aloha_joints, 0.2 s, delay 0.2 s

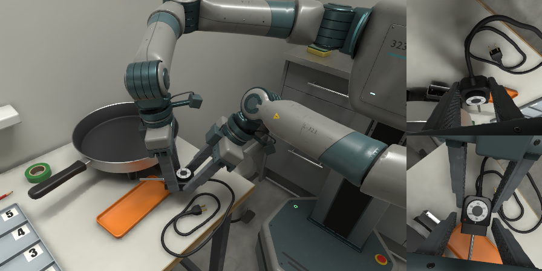R joints 96 52 -104 94 103 -81 84, 604 -335 74, -12 13 -98, 71 70 0, 67. L joints 80 -9 -91 88 51 -69 57, 579 -307 66, 40 -41 -82, 71 70 0, 54. Torso joints 645. Camera 923 33 562, -60 -53 -60, -68 73 4
[1.392, -0.160, -1.590, 1.537, 0.888, -1.211, 1.000, 0.42, 1.683, 0.909, -1.817, 1.636, 1.801, -1.417, 1.474, 0.53, 0.645]

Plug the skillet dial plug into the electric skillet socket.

[1.392, -0.160, -1.589, 1.538, 0.887, -1.211, 1.002, 0.34, 1.708, 0.902, -1.803, 1.609, 1.833, -1.471, 1.429, 0.53, 0.646]
